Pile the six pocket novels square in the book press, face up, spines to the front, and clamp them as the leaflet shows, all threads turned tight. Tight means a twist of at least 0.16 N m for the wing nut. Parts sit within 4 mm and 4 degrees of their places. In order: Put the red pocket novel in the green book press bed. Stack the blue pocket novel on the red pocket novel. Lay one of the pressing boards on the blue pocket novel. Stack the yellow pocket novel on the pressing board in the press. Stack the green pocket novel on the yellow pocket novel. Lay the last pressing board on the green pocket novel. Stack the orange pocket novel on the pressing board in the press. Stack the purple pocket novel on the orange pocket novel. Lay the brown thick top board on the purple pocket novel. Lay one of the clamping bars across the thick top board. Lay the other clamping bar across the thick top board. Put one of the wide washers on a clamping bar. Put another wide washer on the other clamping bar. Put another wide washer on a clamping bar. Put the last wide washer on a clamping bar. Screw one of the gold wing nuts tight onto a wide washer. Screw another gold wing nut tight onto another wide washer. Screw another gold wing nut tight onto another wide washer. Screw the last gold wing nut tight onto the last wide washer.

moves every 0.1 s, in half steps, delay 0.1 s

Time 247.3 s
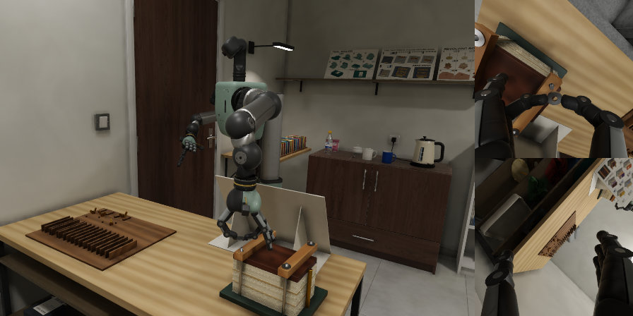C512 R429595708492556417551431448126t500424645i523574647m500574647r477574647e494538811 L507598462496600500400496504017t500519629i523423645m500484631r477412641e526511531

L504510500499500497500
L508522497500500496500
L508522497
L504518500
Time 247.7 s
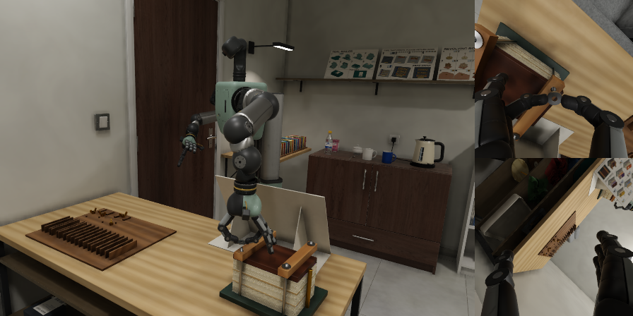C512 R429595709492556417551431448126t500424645i523574647m500574647r477574647e494538811 L508602461498600501400498504017t500519629i523423645m500484631r477412641e524512531

L502514501
L501510503
hold
hold
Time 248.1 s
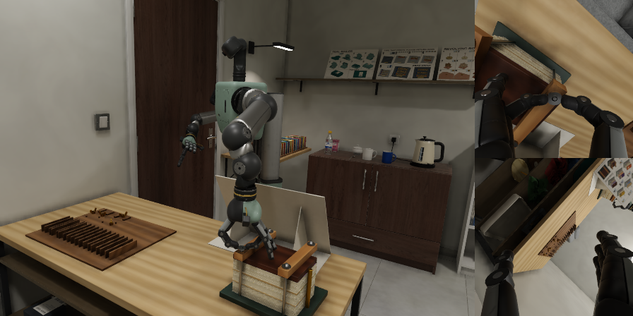C512 R429595709492556417551431448126t500424645i523574647m500574647r477574647e494538811 L508605461498600501400498504017t500519629i523423645m500484631r477412641e523514531

hold
L501502503
L501506503t500496498m500504499
L501504503501500498500t500499499m500502499
Lt500501500m500499500
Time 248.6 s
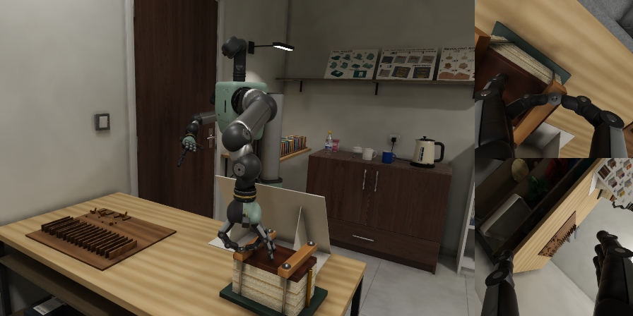C512 R429595708492556417551431448126t500424645i523574647m500574647r477574647e494538811 L508606461498600501400498504017t500519629i523423645m500484631r477412641e523514531

hold
Lt500502500m500499500
Lt500503500i500492496m500496500r500495497
Lt500502500i500486492r500492494
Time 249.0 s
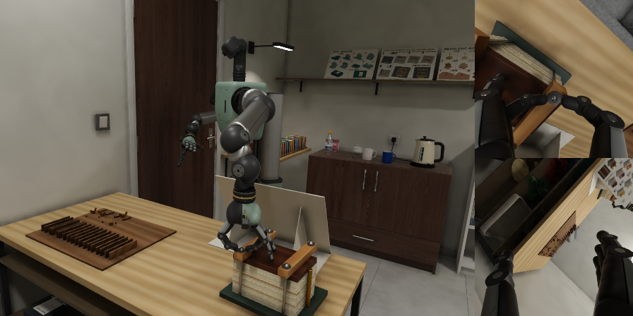C512 R429595708492556417551431448126t500424645i523574647m500574647r477574647e494538811 L508606461499600501400498504019t500520629i523423645m500484631r477412641e521514531

Li500486492
L501498503i500487491r500492494
Li500488492r500491493
L503494504i500490493
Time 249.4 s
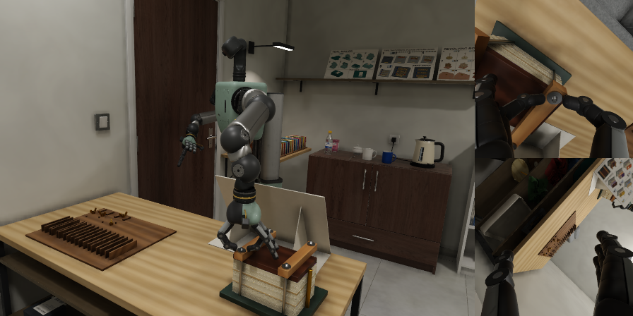C512 R429595708492556417551431448126t500424645i523574647m500574647r477574647e494538811 L508606461498600501400498504024t500522629i523409638m500480631r477405635e521514531

L501472503i500493495
L501450503i500497497r500498498
L501440503
L502444505i500499499
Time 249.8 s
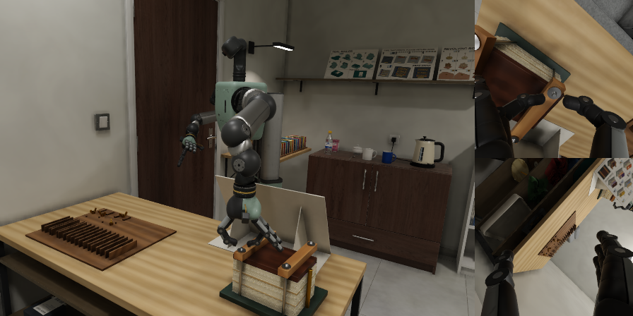C512 R429595708492556417551431448126t500424645i523574647m500574647r477574647e494538811 L508601461498600501400498504024t500522629i523398630m500480631r477399630e522513531

L500466504i500496497r500498498
L501488503i500496496r500497497
Li500497498
hold
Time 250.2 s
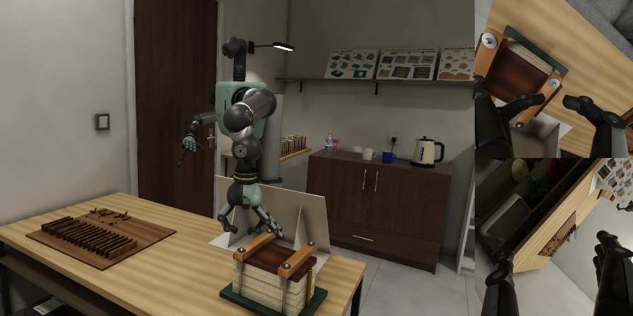C512 R429595709492556417551431448126t500424645i523574647m500574647r477574647e494538811 L507594461498600501400498504025t500522629i523398630m500480631r477400631e522510531

hold
Lt500506507i500505504m500494506r500501501
Lt500520515i500513509m500477515r500508506
Lt500541518i500517512m500458517r500518512
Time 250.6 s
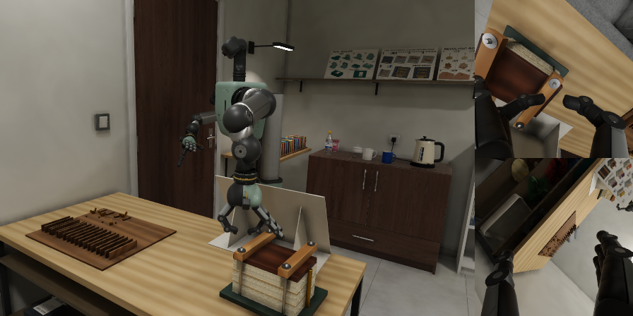C512 R429595708492556417551431448126t500424645i523574647m500574647r477574647e494538811 L508594461499600501400498504026t500523630i523399631m500479632r477400631e522510531

Lt500543512i500520512m500453510r500524514
Lt500537503i500512506
Li500505502m500484498
Lt500511497i500498498m500495498
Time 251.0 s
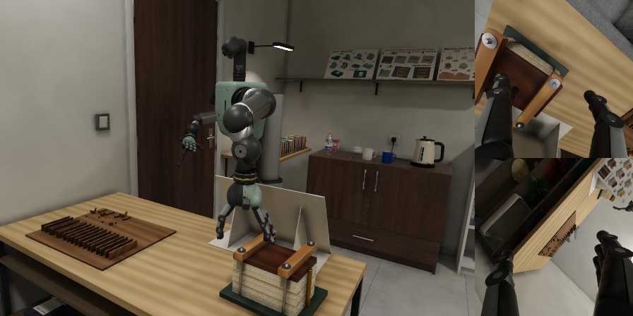C512 R429595708492556417551431448126t500424645i523574647m500574647r477574647e494538811 L508594461499600501400498504116t500565648i523424647m500431648r477421645e522510531

Li500496497
L498498508t500500499i500500498m500501500r500503500
L481500526500496500500t500499500m500501500r500502500
L463504544500494500500t500495502i500502499m500502501r500503501
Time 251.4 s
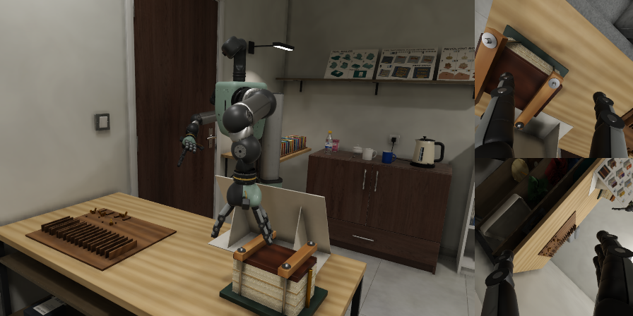C512 R429595708492556417551431448126t500424645i523574647m500574647r477574647e494538811 L507594461499600501400498504126t500575645i523427649m500427647r477426647e523510531

L455502551497492501500t500498500i500500498m500503500r500502500
L454502553498492499500t500496500i500502499m500504500r500504500
L451504554500492500500t500498499i500502499
L439508561500492500500t500498499i500503499m500504499r500503499
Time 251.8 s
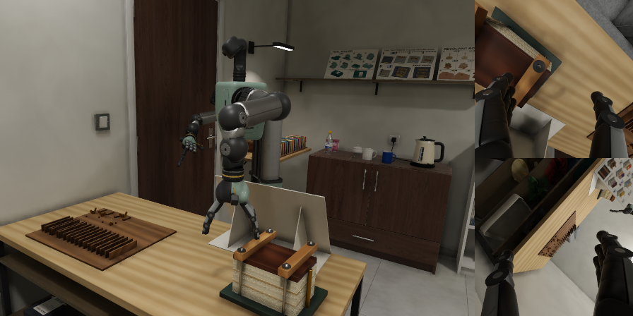C512 R429595709492556417551431448126t500424645i523574647m500574647r477574647e494538811 L499595471499600500400499498123t500571646i523430647m500430647r477430647e535512533

L429510572500490500500t500497499i500503499m500504499r500503499
L427510582500488500500i500504500m500504500r500504500
L427508587500488500500t500496500i500504500m500505500r500505500
L427508587500488500500t500497500i500505500m500505500r500505500
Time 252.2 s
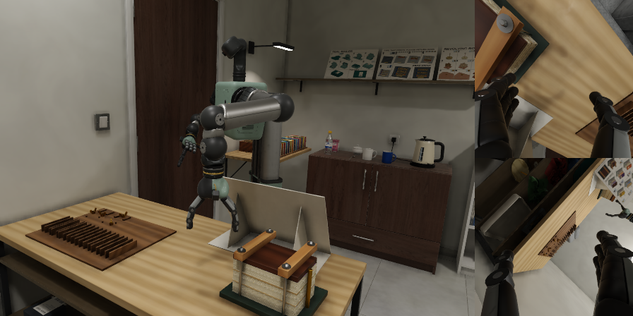C512 R429595708492556418551431448126t500424645i523574647m500574647r477574647e494538811 L484597486500600499400500491114t500567645i523434647m500435647r477434647e537513533

L426510584501488503500t500496500i500505500m500505500r500505500
L425510581501488503500t500494500i500504500m500505500r500505500
L425510581502486501500t500491500i500504500m500505500r500505500
L425512581500486500500t500491500i500505500m500505500r500505500
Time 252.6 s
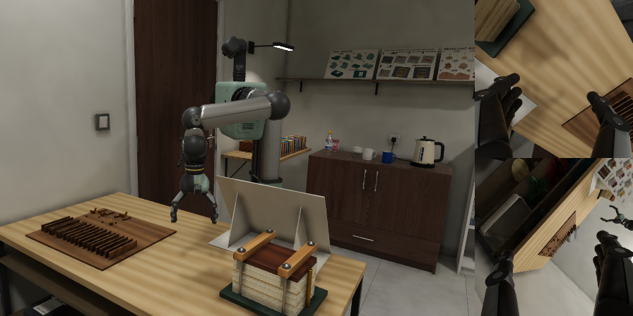C512 R429595709492556417551431448126t500424645i523574647m500574647r477574647e494538811 L468600505500600499402500481105t500563645i523439647m500441647r477440647e532511532

L425514581500488500500t500492500i500505500m500505500r500505500
L426512579501488503500t500493500i500505500m500505500r500505500
L426512579501488503500t500494500i500505500m500505500r500505500
L427514580500488500500t500493500i500505500m500505500r500505500e423480503
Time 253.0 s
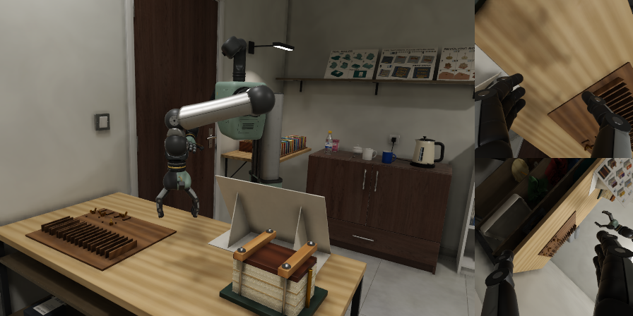C512 R429595709492556417551431448126t500424645i523574647m500574647r477574647e494538811 L451603522500600499404500472090t500554645i523445647m500447647r477446647e519507531

L425514581500488500500t500494500i500505500m500505500r500505500e412480508
L423512580499488502500t500493500i500505500m500505500r500505500
L425512581501488503500t500494500i500506500m500505500r500506500
L427514580502488501500t500494500i500505500m500505500r500505500
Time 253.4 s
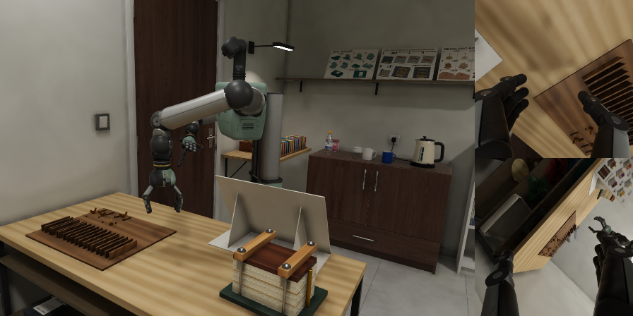C512 R429595709492556417551431448126t500424645i523574647m500574647r477574647e494538811 L434606540500600499407500463078t500548645i523450647m500452646r477451647e501503533

L426516579502488501500t500494500i500506500m500505500r500506500
L426516579499488502500t500494499i500505500m500505500r500505500
L425516581499488502500t500494499i500506500m500505500r500506500e409504540
L426516579499488502500t500496500i500505500m500505500r500505500
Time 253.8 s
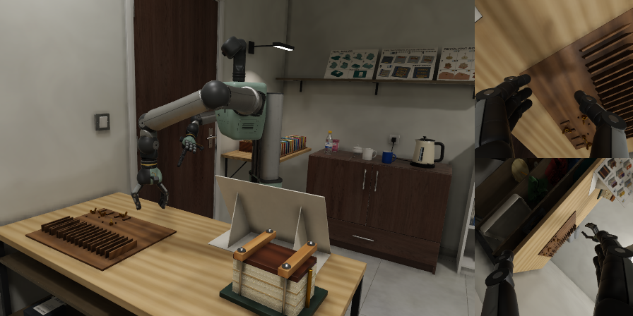C512 R429595709492556417551431448126t500424645i523574647m500574647r477574647e494538811 L418610558500600500411500455066t500542645i523456647m500458646r477458647e481505539

L426516579499488502500t500496500i500506500m500505500r500505500
L426518579500488500500t500495500i500505500m500505500r500505500
L427518578502488501500i500505500m500505500r500505500
L428518579501488503500i500505500m500505500r500505500
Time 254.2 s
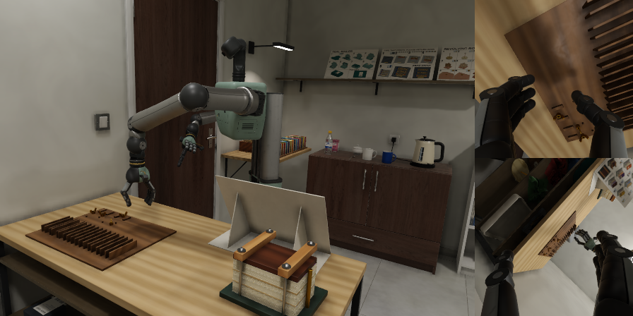C512 R429595709492556417551431449126t500424645i523574647m500574647r477574647e494538811 L402614576500600499415500447056t500537645i523462647m500463646r477463647e462508551

L428518579499488502500t500498500i500501500m500501500r500501500
L427518578499488502500t500499500i500501500m500501500r500501500
L427520578499488502500e432524594
L448532557499492502500t500496500i500502500m500502500r500502500
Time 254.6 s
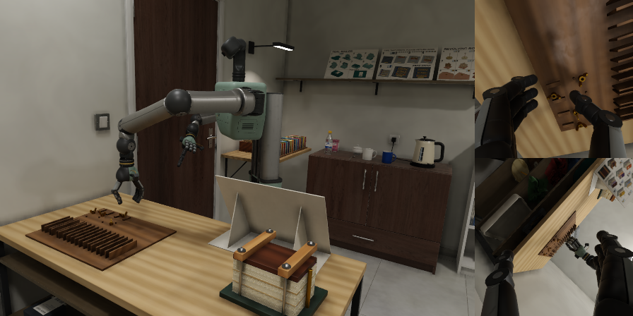C512 R429595709492556417551431449126t500424645i523574647m500574647r477574647e495538811 L385619593500600500421500439050t500534645i523466647m500466647r477466647e446514567

L471546532t500499500
L493538510t500497500
L500514500t500501500
L502500496501498503500i500501500
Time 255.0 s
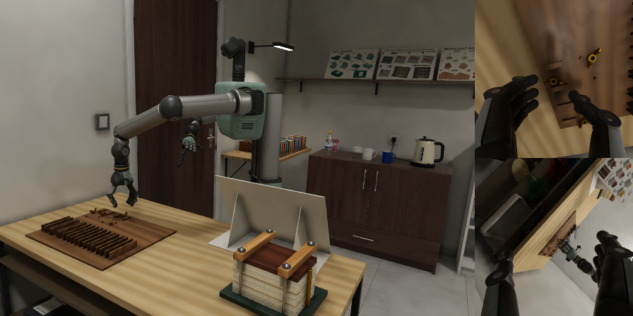C512 R429595709492556417551431449126t500424645i523574647m500574647r477574647e495538811 L378627603500600499423500436047t500533645i523467647m500468647r477468647e439520580

hold
L503498499500500500500
hold
hold
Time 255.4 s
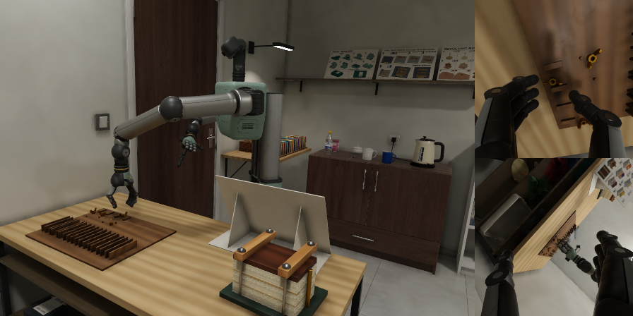C512 R429595709492556417551431449126t500424645i523574647m500574647r477574647e495538811 L377627602500600500424499436048t500533645i523468647m500468647r477468647e439520579

L505508498500494500500
L505520498500488500500
L504528500501488498500
L504530500501488498500t500499500i500501500m500501500r500501500
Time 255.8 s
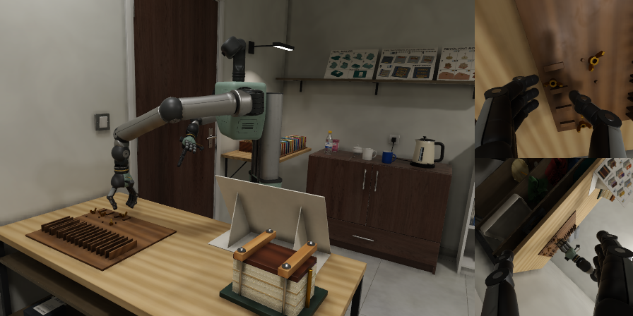C512 R429595709492556417551431449126t500424645i523574647m500574647r477574647e495538811 L378629602500600499426500432048t500533645i523468647m500468647r477468647e439522580

L504528500
L504524500
L503512499
L503504499
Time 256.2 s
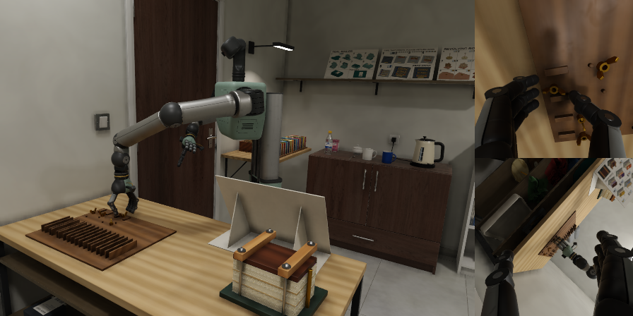C512 R429595709492556417551431449126t500424645i523574647m500574647r477574647e495538811 L378636602501600500430501428047t500533645i523468647m500469647r477469647e439527582

hold
Lt500499500i500501500m500501500r500501500
Lt500496500i500505500m500505500r500505500
Lt500492500i500508500m500508500r500508500
Lt500495500i500505500m500505500r500505500
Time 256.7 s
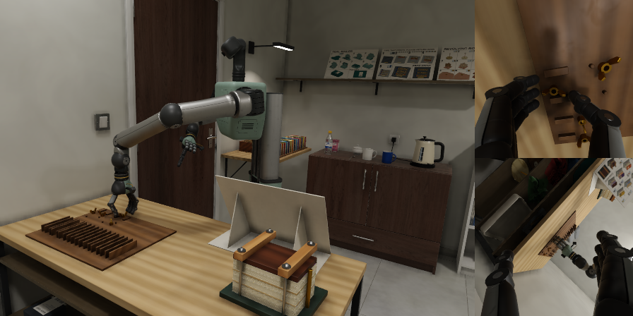C512 R429595709492556417551431449126t500424645i523574647m500574647r477574647e495538811 L378636602501600500430500429045t500532645i523469647m500470647r477470647e439527582

Lt500495500i500505500m500505500r500505500
Lt500499500i500501500m500501500r500501500
Lt500495498i500502499m500503499r500502499
Lt500491498i500504499m500505499r500503499
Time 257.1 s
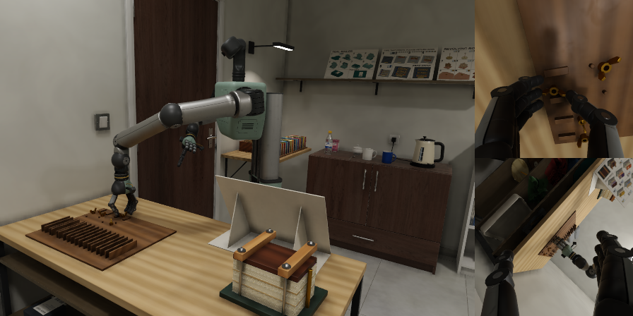C512 R429595709492556417551431449126t500424645i523574647m500574647r477574647e495538811 L378636602501600500430500429036t500528645i523476647m500474647r477476647e439527582

Lt500489497m500507498r500504499
L503488499i500504499m500508498r500504499
L503474499i500504499m500510497r500504499
L503458499t500492498m500512498
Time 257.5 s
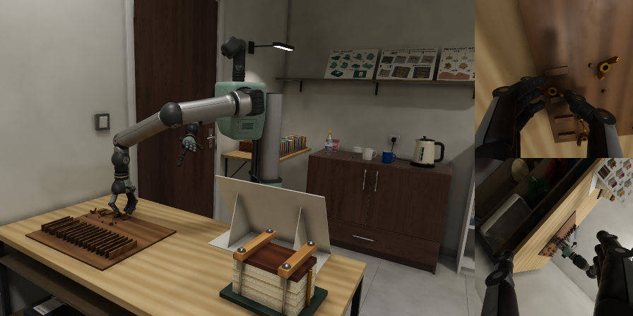C512 R429595709492556417551431449126t500424645i523574647m500574647r477574647e495538811 L378635602501600500430500429034t500524644i523480646m500472647r477480645e439527582

L504446497m500512497
L503458499
hold
L503498499
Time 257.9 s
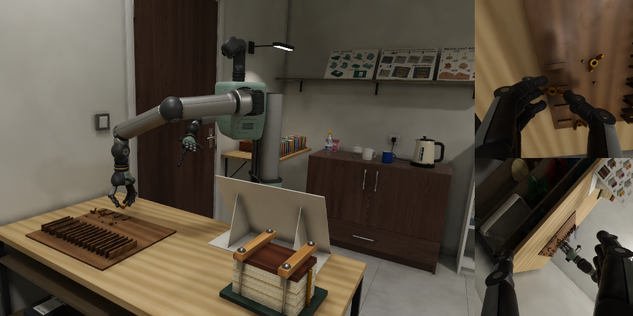C512 R429595709492556417551431449126t500424645i523574647m500574647r477574647e495538811 L378626602501600500430500429034t500524644i523482645m500472647r477482645e440521579

hold
hold
hold
L505498498
L506498496
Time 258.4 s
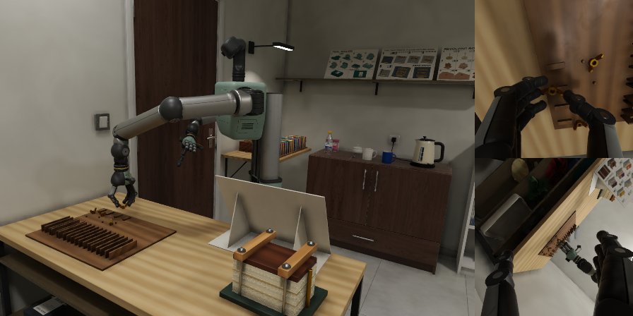C512 R429595709492556417551431449126t500424645i523574647m500574647r477574647e495538811 L378626602501600500430500429034t500524644i523482645m500472647r477482645e439521579

L504498495
hold
hold
L506498496
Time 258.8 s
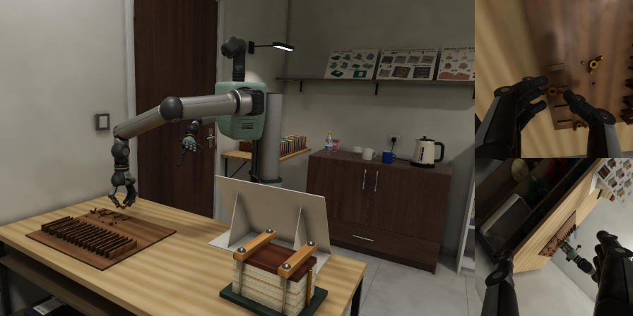C512 R429595709492556417551431449126t500424645i523574647m500574647r477574647e495538811 L378626602501600500430500429034t500524644i523482645m500472647r477482645e440521579

L524492478501494503500
L543484457501486503500
L561478434500482500500
L571474423500480500500e558474422
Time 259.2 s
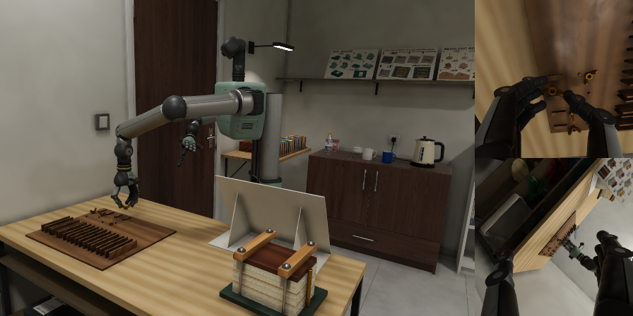C512 R429595709492556417551431449126t500424645i523574647m500574647r477574647e494538811 L384624596500600500435500424034t500524644i523482645m500472647r477482645e444520571

L575472419500478500500
L576472421500476500500
L575474423502476501500
L576474421501478498500
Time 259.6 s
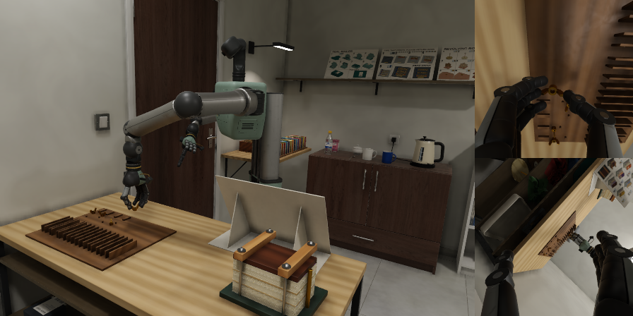C512 R429595709492556417551431449126t500424645i523574647m500574647r477574647e495538811 L400619578499600500449499414034t500524644i523482645m500472647r477482645e458515554

L576474421501478498500
L574474421500478500500
L577474420500478500500
L576476421500478500500e586484464
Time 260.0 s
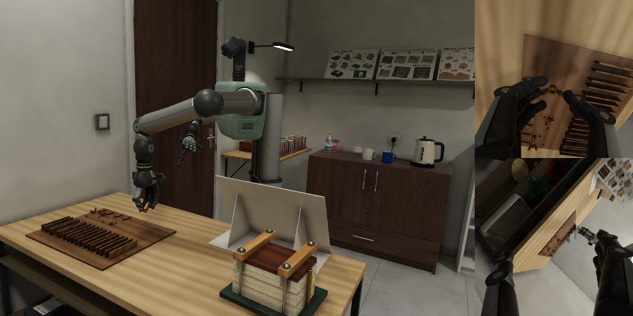C512 R429595709492556417551431449126t500424645i523574647m500574647r477574647e494538811 L415613560499600500464500407034t500524644i523482645m500472647r477482645e477512541

L575476423500478500500i500501500m500513497r500501500
L573476422501476498500
L574478421501476498500
L574478421500478500500
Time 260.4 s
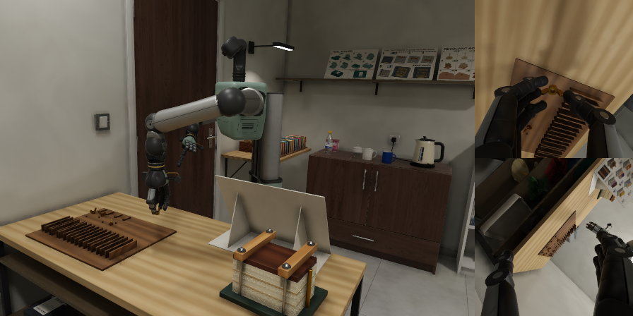C512 R429595709492556417551431449126t500424645i523574647m500574647r477574647e494538811 L431608543499600501481500402034t500524644i523483645m500472647r477482645e497510533

L576476421498478499500
L575476423498478499500
L573478424500478500500
L576478421500476500500
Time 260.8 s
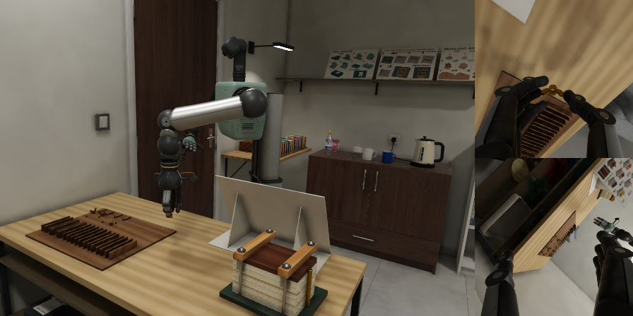C512 R429595709492556417551431449126t500424645i523574647m500574647r477574647e494538811 L447603525499600500497500400034t500524644i523483645m500472647r477483645e515510531

L573478422501478498500
L573478422501478498500
L575478423501478498500
L573480424498478499500
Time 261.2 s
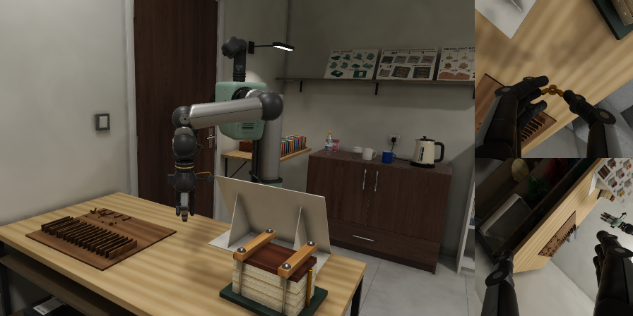C512 R429595709492556417551431449126t500424645i523574647m500574647r477574647e494538811 L463599507500600501515501401034t500524644i523483645m500472647r477483645e528512532

Re500502500 L563482435498480499500e522492504
L552486448501484498500e511486505
Re499498502 L547484449500484500500e506484501
L557486443501482498500e503486504
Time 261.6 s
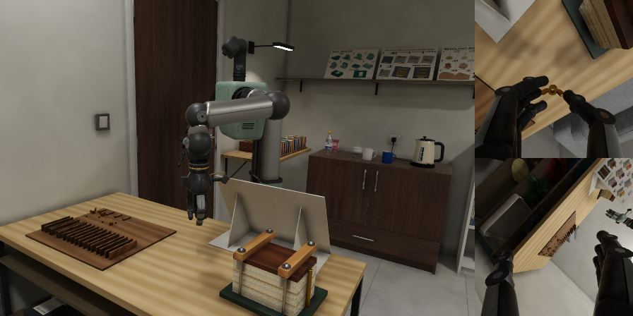C512 R429595709492556417551431448126t500424645i523574647m500574647r477574647e494538811 L476596493500600502528502404034t500524644i523483645m500472647r477483645e533511533

L568482429501480498500e495482502
L576480421501478498500
L576480421501476498500
L574482427501478498500
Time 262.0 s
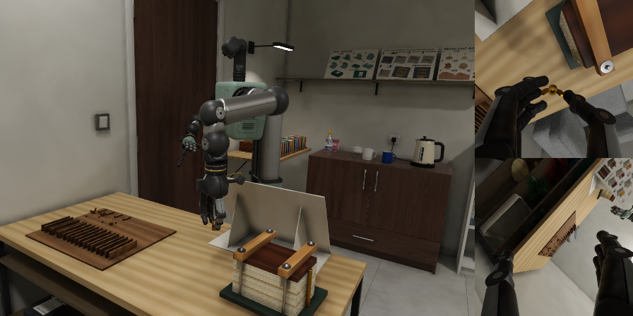C512 R429595709492556417551431449126t500424645i523574647m500574647r477574647e494538811 L490593477500600503543503410034t500524644i523483645m500472647r477483645e532507532

L565482436501480498500
L554486444501482498500
L537494460499488497500
L523500476498494499500
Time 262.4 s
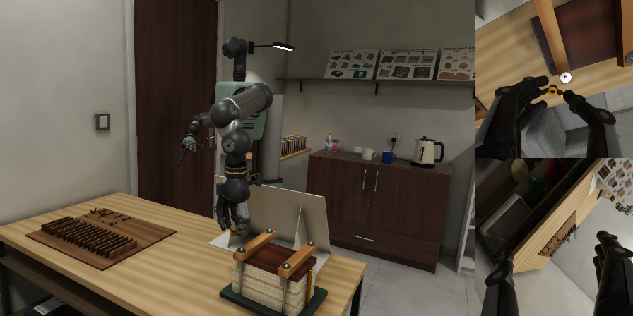C512 R429595708492556417551431448126t500424645i523574647m500574647r477574647e494538811 L503590463500600505555504417034t500524644i523483645m500472647r477483645e519505531

L521504484498494499500e437550502
L515504487m500514496e428570505
L503504495497498501500e454552507
Le485520504
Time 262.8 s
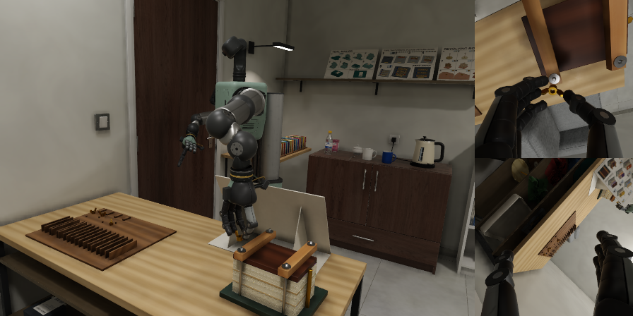C512 R429595708492556418551431448126t500424645i523574647m500574647r477574647e494538811 L506592460500600505557504418034t500524644i523483645m500473647r477483645e505515532

hold
hold
hold
hold
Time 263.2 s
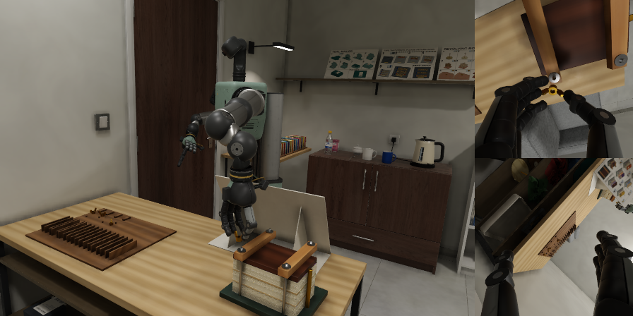C512 R429595709492556417551431448126t500424645i523574647m500574647r477574647e494538811 L506592460500600504558504418034t500524644i523483645m500473647r477483645e503518532

L511506505501500498500e520484496
L520516510504500497500e527486495
L515518510
L506518505
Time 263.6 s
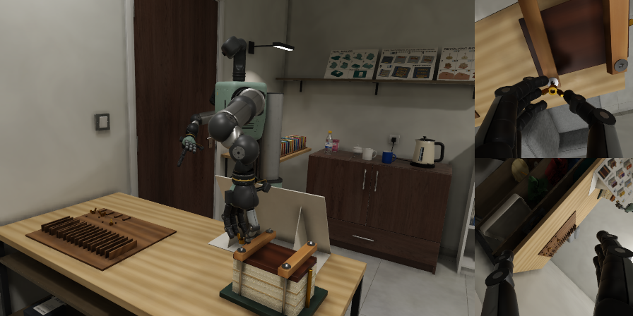C512 R429595709492556417551431448126t500424645i523574647m500574647r477574647e494538811 L508595461501600506558504419034t500524644i523483645m500473647r477483645e506516532

L501514503
L498510504500502500500
L500504504500516500500
L501498503500534500500
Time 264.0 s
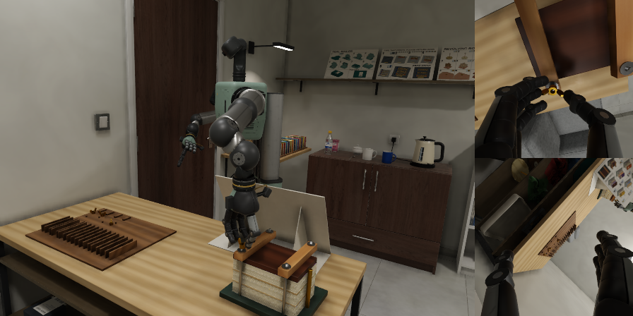C512 R429595708492556417551431448126t500424645i523574647m500574647r477574647e494538811 L508598461501600506556504417034t500524644i523483645m500473647r477483645e507518532

L504496502500562500500
L503498504502588501500
L503498504502602501500
L502498505502606501500
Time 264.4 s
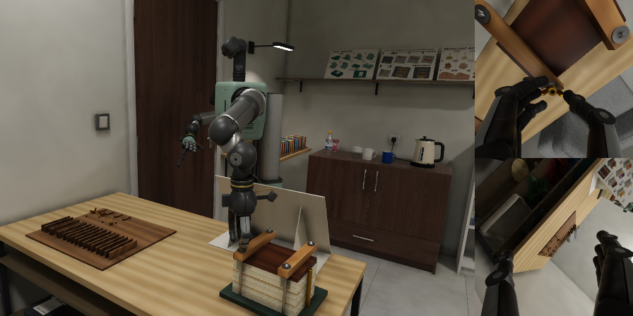C512 R429595709492556417551431448126t500424645i523574647m500574647r477574647e494538811 L508598461504600505507505400034t500524644i523483645m500473647r477483645e509515531

L502498505502606501500
L504498506502604501500e531492500
L504498506502590501500
L505498504502568501500
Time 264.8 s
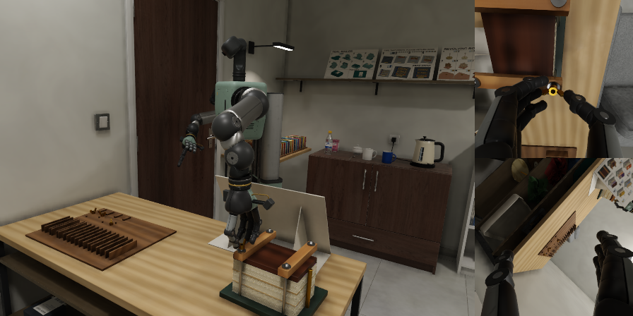C512 R429595709492556417551431448126t500424645i523574647m500574647r477574647e494537811 L507598461505600501435504424034t500525645i523483645m500474647r477483645e516511531

L505498504502538501500
L505498504500514500500
hold
hold
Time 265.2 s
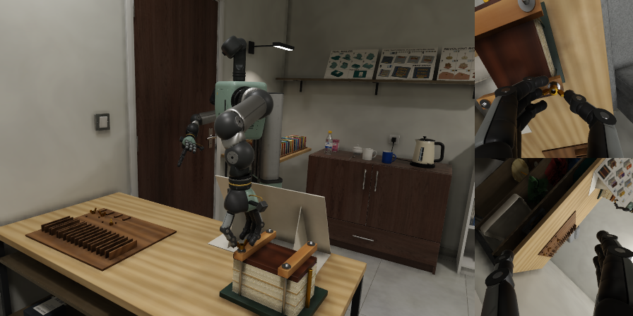C512 R429595709492556417551431448126t500424645i523574647m500574647r477574647e494537811 L507598461505600500418504443034t500525645i523483645m500474647r477483645e520510531

L506500505502510505500t500493499m500509498
L508502506502522510500t500498499m500503499
L509502504501530507500t500501500m500499500
L509502500501530503500i500499500r500499500
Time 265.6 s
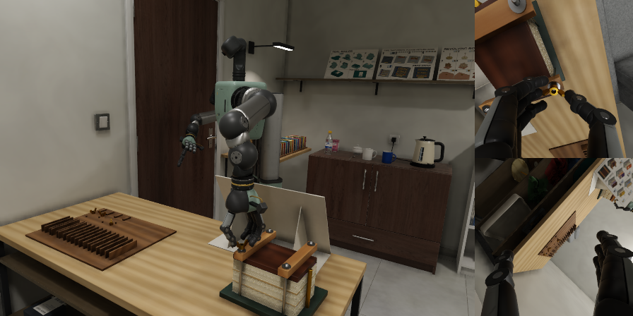C512 R429595709492556417551431449126t500424645i523574647m500574647r477574647e494537811 L507598461501600500412501452035t500527645i523483645m500474647r477483645e522510531

L519506489502520501500i500498500m500498500r500498500e461520499
L528506478501506498500t500499500m500498500e436530498
L532504489t500500499i500496500m500496500r500496500e471518499
L523500507500496500500t500502499i500492501m500496500r500492501e523498502
